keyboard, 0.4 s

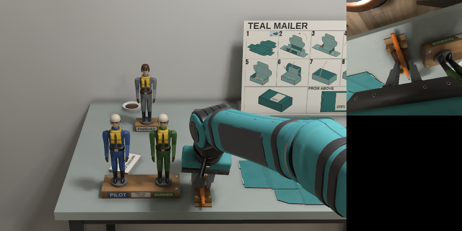R 70 694 970, -6 92 39, -100 -7 0, 25. Base. Camera 718, 0 46 89, 100 0 0

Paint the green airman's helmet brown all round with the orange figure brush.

> s1 x25
